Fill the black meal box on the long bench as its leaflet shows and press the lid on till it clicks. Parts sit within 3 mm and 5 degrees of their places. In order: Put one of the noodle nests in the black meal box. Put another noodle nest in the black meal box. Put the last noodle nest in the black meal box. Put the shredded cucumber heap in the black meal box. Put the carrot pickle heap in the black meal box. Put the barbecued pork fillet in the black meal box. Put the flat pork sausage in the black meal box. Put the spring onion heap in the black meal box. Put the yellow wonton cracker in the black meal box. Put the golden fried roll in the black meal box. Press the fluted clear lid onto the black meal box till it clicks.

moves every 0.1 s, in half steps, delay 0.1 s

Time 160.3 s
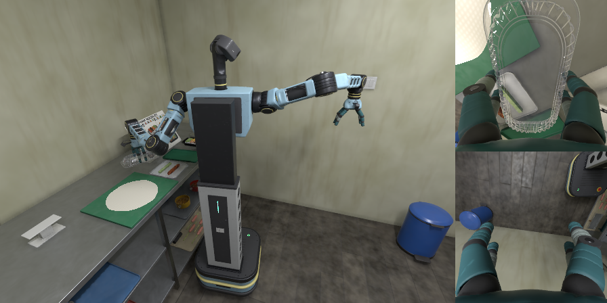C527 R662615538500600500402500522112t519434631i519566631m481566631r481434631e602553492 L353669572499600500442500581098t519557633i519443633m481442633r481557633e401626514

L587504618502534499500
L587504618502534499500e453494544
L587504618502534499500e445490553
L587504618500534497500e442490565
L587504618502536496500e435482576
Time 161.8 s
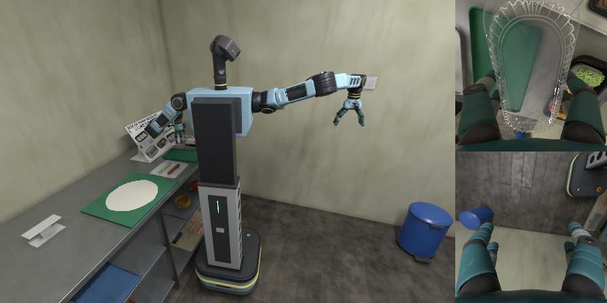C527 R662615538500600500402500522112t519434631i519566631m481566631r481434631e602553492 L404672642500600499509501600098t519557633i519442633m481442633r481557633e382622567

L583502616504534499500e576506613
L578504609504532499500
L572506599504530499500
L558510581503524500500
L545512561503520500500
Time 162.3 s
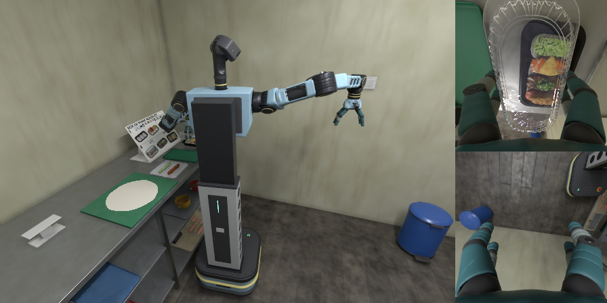C527 R663615538500600500402500522112t519434631i519566631m481566631r481434631e602553492 L421673664500600499531501595098t519557633i519443633m481442633r481557633e397623590

L527510538
L512506519
hold
hold
hold
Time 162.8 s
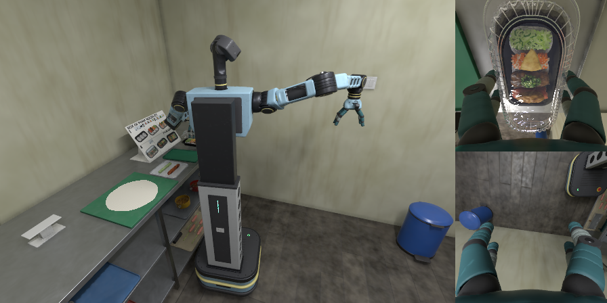C527 R663615538500600500402500522112t519434631i519566631m481566631r481434631e602553492 L425675671500600500537500593098t519557633i519443633m481442633r481557633e405621597

hold
hold
hold
L496500495
hold
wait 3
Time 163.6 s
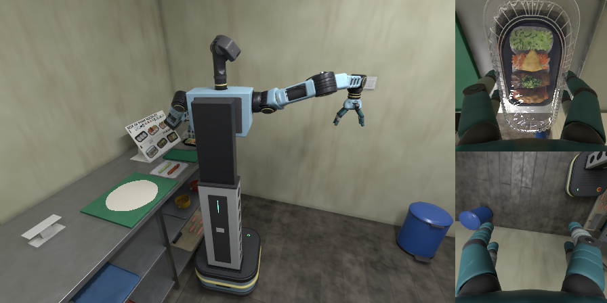C527 R663615538500600500402500522112t519434631i519566631m481566631r481434631e602553492 L425675671500600500537500593098t519557633i519443633m481442633r481557633e404621597

L497512500
L496526498
L496540498
L496544498
L497540500502500499500
L497532500
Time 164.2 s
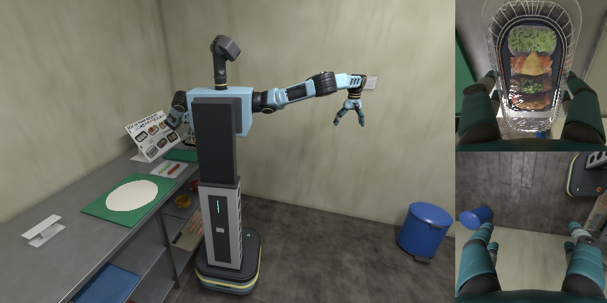C527 R663615538500600500402500522112t519434631i519566631m481566631r481434631e602553492 L425681671500600500537500593099t519558633i519442633m481442633r481558633e406623597

L499524498
L499518498
L499514498
L499514498
L499518498
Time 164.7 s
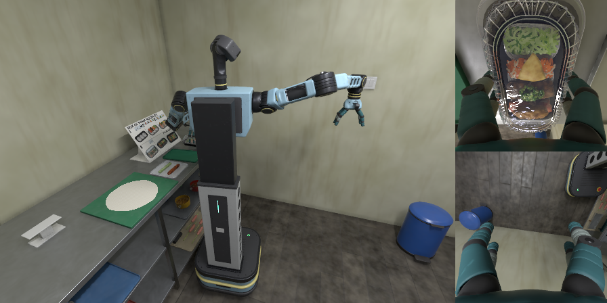C527 R663615538500600500402500522112t519434631i519566631m481566631r481434631e602553492 L425685671501600501537499593103t519559633i519440632m481440633r481559633e407623597

L497516500
L497512500
Li500513503m500513503
hold
hold
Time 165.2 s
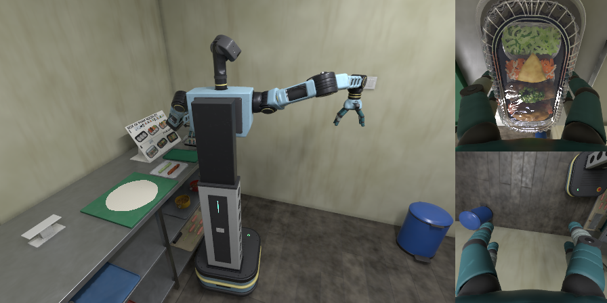C527 R663615538500600500402500522112t519434631i519566631m481566631r481434631e602553492 L425686671501600501537499593107t519561632i519438632m481438632r481561632e407623597

L497514500
L496516498
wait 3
L497508500
L499500498t500493502i500511504m500511503r500490503
Lt500498500i500504501m500504501r500497501
L499500498t500501500i500499500m500499500r500501500
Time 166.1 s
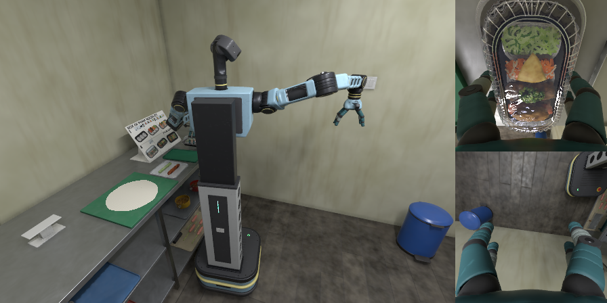C527 R663615538500600500402500522112t519434631i519566631m481566631r481434631e602553492 L425686671500600501537499593110t519562632i519436631m481436631r481563631e407623597

Lt500502500i500498500m500499500r500502500
hold
hold
L497496500
L497478500
L499454498e494496499
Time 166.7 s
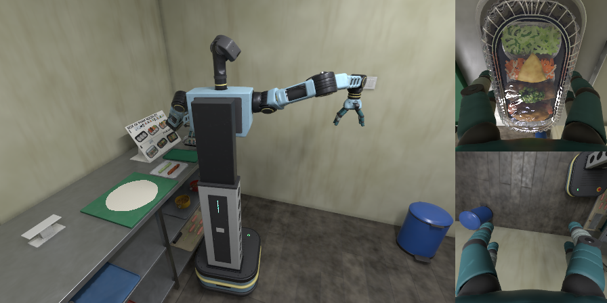C527 R663615538500600500402500522112t519434631i519566631m481566631r481434631e602553492 L425686671501600501537499593112t519565631i519433631m481434631r481565631e407623597

L506426495e490494500
L514406492t500501500r500501500
L523404487e480478510
L527412486e481476512
L527428486e489478511
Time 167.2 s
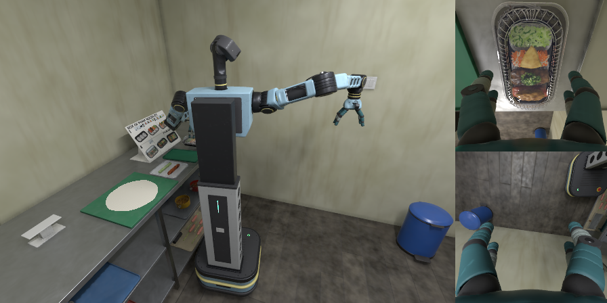C527 R663615538500600500402500522112t519434631i519566631m481566631r481434631e602553492 L427672670500600501537499593112t519566631i519433631m481434631r481566631e404622597

L523446487e491482512
L515466491e495486509
hold
hold
hold
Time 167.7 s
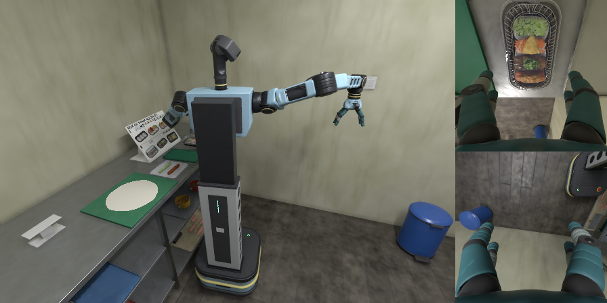C527 R663615538500600500402500522112t519434631i519566631m481566631r481434631e602553492 L432662668500600501537499593112t519566631i519433631m481434631r481566631e402618598

hold
hold
hold
hold
hold
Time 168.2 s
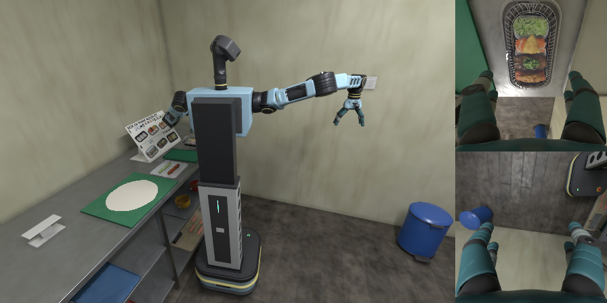C527 R663615538500600500402500522112t519434631i519566631m481566631r481434631e602553492 L432662668500600501537499593112t519566631i519433631m481434631r481566631e402618598

hold
hold
hold
hold
hold
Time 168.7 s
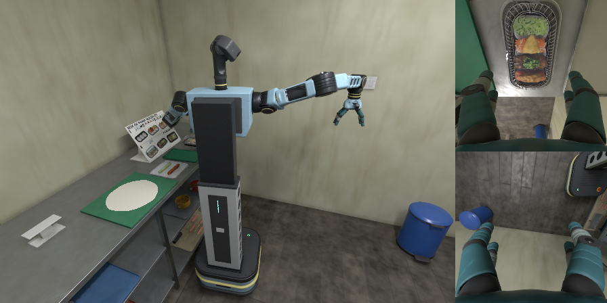C527 R663615538500600500402500522112t519434631i519566631m481566631r481434631e602553492 L432662668500600501537499593112t519566631i519433631m481434631r481566631e402618598

done
